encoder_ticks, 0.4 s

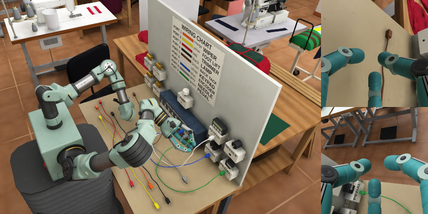R joints 148 38 -132 118 128 -141 -39, 482 -403 405, 40 -81 -43, -65 8 -76, 24, tips 0 -14 146, 20 11 146, -20 12 146. L joints 107 14 -138 114 119 -131 24, 495 286 96, 34 82 -46, 34 35 87, 24, tips 0 14 146, 20 -12 146, -20 -11 146. Torso joints 298. Base. Camera -12 -955 1287, 39 63 -68, 86 -51 2
3733,2485,548,3389,3509,447,1602,24,0,-14,146,20,11,146,-20,12,146,3268,2208,477,3344,3405,552,2317,24,0,14,146,20,-12,146,-20,-11,146,298,0,0,2048

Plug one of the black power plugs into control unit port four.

3754,2402,474,3404,3608,533,1852,24,0,-13,147,20,11,146,-20,12,146,3277,2188,472,3350,3467,603,2396,24,0,14,146,20,-11,146,-19,-11,146,299,0,0,2048
